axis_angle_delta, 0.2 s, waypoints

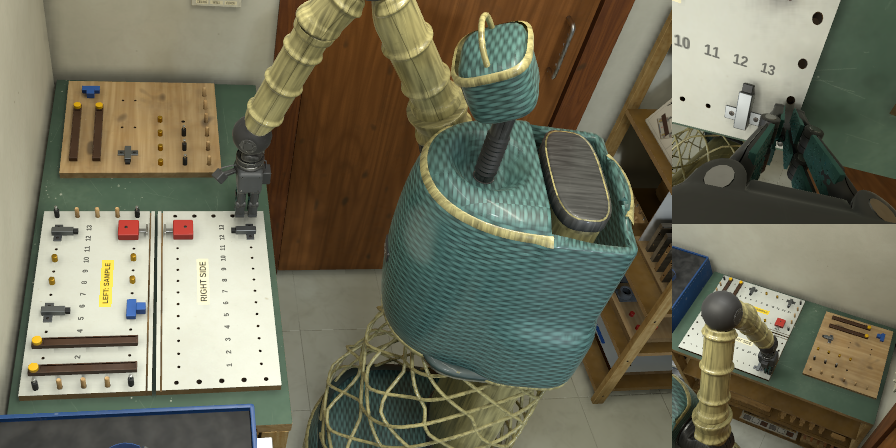R 516 -179 46, 0 0 -100, 15 -99 0, 10. Base. Camera 479 1203 1472, -9 -69 -72, -99 -1 14

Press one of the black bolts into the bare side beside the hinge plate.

position: 0.1 -0.1 -1.4; rotation: 0.16 -0.98 0.13 0.4; gripper: 0.0
base: 0.0 0.0 0.0
